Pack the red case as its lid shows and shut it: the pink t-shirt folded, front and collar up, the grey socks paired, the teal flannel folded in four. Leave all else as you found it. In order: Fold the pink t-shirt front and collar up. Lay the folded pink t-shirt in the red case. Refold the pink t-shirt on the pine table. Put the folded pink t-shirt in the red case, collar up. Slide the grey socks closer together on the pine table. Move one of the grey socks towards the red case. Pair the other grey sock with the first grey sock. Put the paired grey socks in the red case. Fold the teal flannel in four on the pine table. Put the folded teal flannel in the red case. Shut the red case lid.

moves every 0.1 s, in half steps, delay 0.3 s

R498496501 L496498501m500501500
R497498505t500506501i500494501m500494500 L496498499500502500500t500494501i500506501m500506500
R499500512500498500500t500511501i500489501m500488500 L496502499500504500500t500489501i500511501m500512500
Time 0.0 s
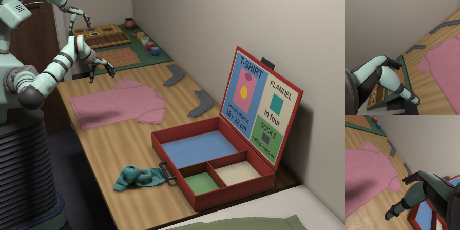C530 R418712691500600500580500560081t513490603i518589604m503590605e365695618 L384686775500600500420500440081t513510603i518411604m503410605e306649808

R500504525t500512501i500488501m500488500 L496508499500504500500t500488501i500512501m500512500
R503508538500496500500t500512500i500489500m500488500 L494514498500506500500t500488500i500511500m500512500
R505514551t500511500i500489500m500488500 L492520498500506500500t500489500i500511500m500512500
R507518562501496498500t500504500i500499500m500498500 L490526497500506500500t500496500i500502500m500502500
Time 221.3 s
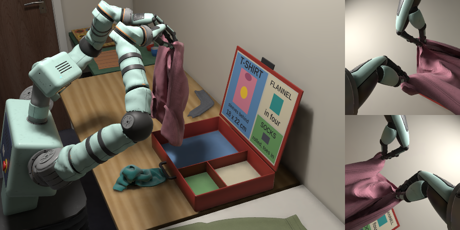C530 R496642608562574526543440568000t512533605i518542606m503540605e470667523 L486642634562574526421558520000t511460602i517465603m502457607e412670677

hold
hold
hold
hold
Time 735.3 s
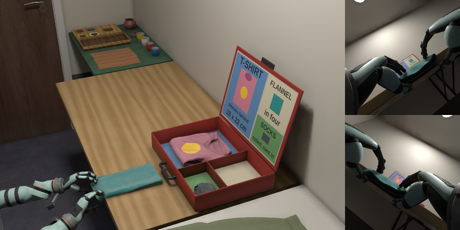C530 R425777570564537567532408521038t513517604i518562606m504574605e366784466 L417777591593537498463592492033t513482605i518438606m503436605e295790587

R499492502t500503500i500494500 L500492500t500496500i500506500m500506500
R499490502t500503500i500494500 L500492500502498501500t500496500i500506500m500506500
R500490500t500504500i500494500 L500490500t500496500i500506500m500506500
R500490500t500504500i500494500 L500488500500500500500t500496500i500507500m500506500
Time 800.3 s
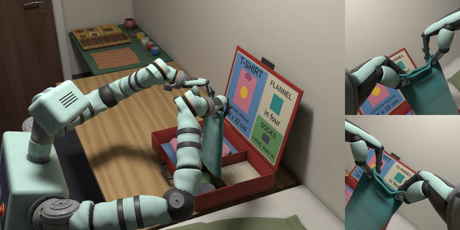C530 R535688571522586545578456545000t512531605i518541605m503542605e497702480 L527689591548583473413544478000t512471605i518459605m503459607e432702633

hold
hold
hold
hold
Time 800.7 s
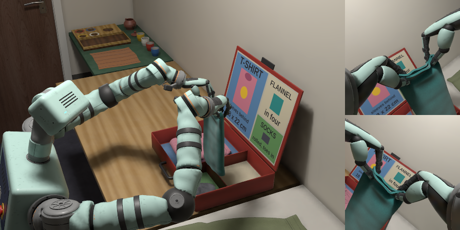C530 R535688571522586545578456545000t512531605i518541605m503542605e497702480 L527689591548583473413544478000t512471605i518459605m503459607e432702633

hold
hold
hold
hold
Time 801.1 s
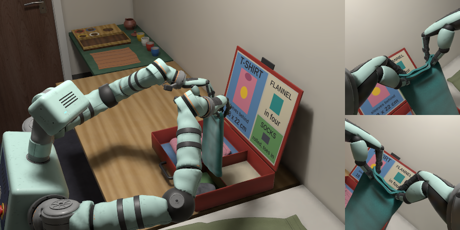C530 R535688571522586545578456545000t512531605i518541605m503542605e497702480 L527689591548583473413544478000t512471605i518459605m503459607e432702633

hold
hold
hold
hold
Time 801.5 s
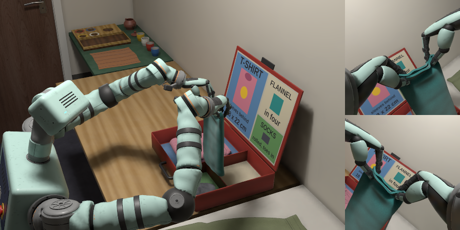C530 R535688571522586545578456545000t512531605i518541605m503542605e497702480 L527689591548583473413544478000t512471605i518459605m503459607e432702633

hold
hold
hold
hold
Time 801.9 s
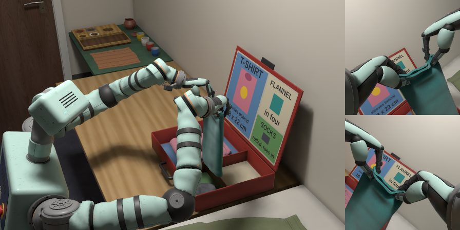C530 R535688571522586545578456545000t512531605i518541605m503542605e497702480 L527689591548583473413544478000t512471605i518459605m503459607e432702633

hold
hold
hold
hold
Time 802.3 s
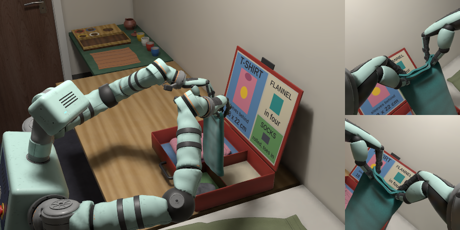C530 R535688571522586545578456545000t512531605i518541605m503542605e497702480 L527689591548583473413544478000t512471605i518459605m503459607e432702633

hold
R502498499 L499496502
R504500501 L503498503
R510500503 L509500504
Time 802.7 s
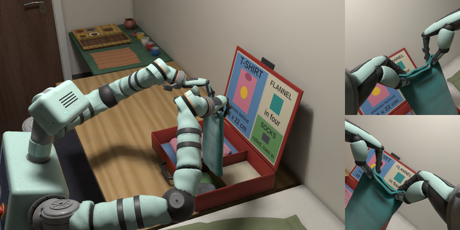C530 R535688571522586545578456545000t512531605i518541605m503542605e497702480 L527689591548583473413544478000t512471605i518459605m503459607e432702633

R514502504 L513500507
R517504505 L514500508
R521504507 L516502508
R521506507 L520504509
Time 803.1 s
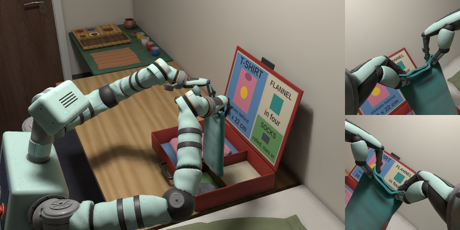C530 R536688572522586545578456545000t512531605i518541605m503542605e497702481 L528689592548583473413544478000t513471605i518459605m503459607e433703632

R523506506 L522504512
R523508506 L520506509
R521508507500500500500 L518506509
R519510507 L516508510500498500500
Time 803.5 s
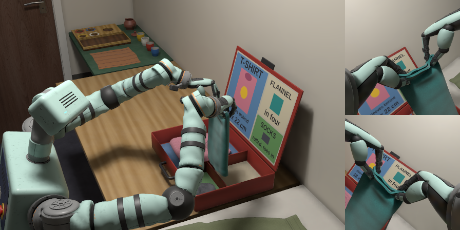C530 R541690574522586545578456545000t512531605i518541605m503542605e497703483 L533690594548583473413544478000t513471605i518459605m503459607e435703630

R517510505 L514508508
R514510504 L511508505
R510512503 L507510504
R504518499 L503516505
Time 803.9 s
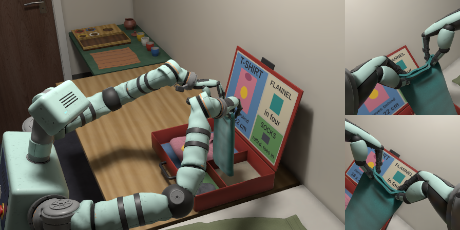C530 R545692576522586545578457545000t513531605i518541605m503542605e497704485 L537693596548583473413543478000t512471605i518459605m503459607e437704628

R502524499 L501522502
R502532499 L501530502
R501538498 L499536502
R501542498 L498542501
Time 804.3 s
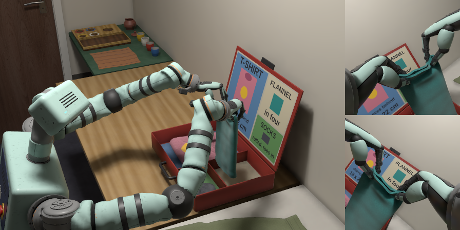C530 R547696576522586545578457545000t513531605i518541605m503542605e497706485 L539696596548583473413543478000t512471605i518459605m503459607e437706628

R502542499 L499542502
R502538499 L499538502
R502536499 L499534502
R506530502 L505526505
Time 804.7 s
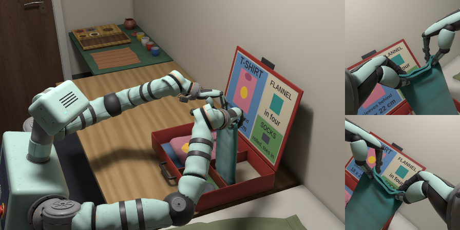C530 R547704576522586545578456545000t513531605i518541605m503542605e497712483 L539705596548583473413543478000t512471605i518459605m503459607e436712630

R512522503 L511520507
R517518505 L516516508
R523518506 L522514510
R527520509 L524516512
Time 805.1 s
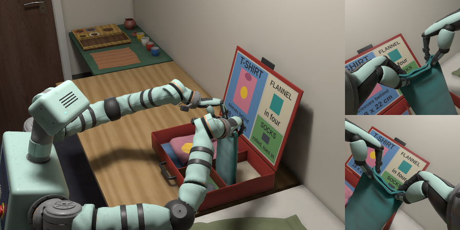C530 R549712577522586546578456545000t513531605i518541605m503542605e497716483 L541712597548583473413543478000t512471605i518459605m503459607e436716630

R527522509 L524518512
R527524509 L524522512
R525528508 L524526512
R525532507 L524530512
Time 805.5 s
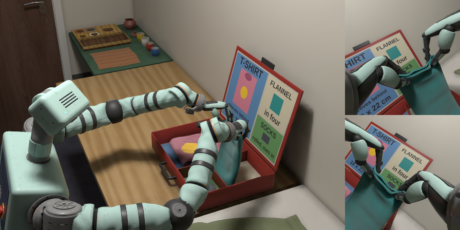C530 R554716579522586545578457545000t513531605i518541605m503542605e497717487 L546717599548583473413543478000t512471605i518459605m503459607e438717626

R525536507 L522534512
R523536506 L520534509
R519536505 L518532509
R515534504 L514530510
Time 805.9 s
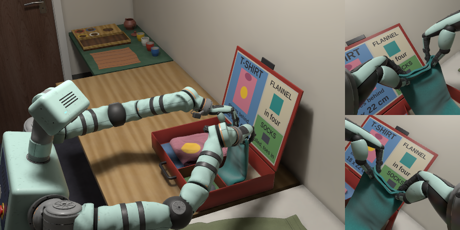C530 R560723582522586545578457545000t513531605i518541605m503542605e496719491 L552723602548583473413543478000t512471605i518459605m503459607e441719623

R514534504 L511532507501500498500
R512534503501500498500 L511532507
R512534501 L511532507
R510532501 L507530506501498496500
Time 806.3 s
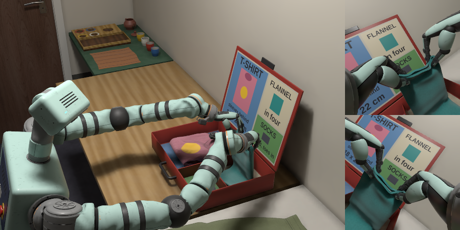C530 R564731583522586546578457545000t513531605i518541605m503542605e494721494 L556731603548583473413543478000t512471605i518459605m503459607e443721619

R508528500501502496500 L505526505
R504520499 L501518502
R501512498 L499510502
R499506498
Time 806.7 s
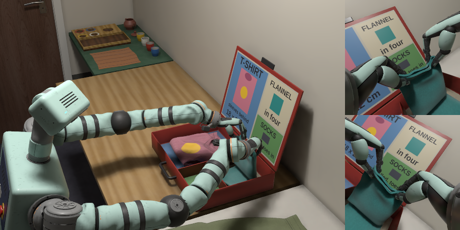C530 R567738585522586546578456545000t513531605i518541605m503542605e493723497 L559738605550582473413545477000t512471605i518459605m503459607e444723616

L494500500
hold
hold
hold
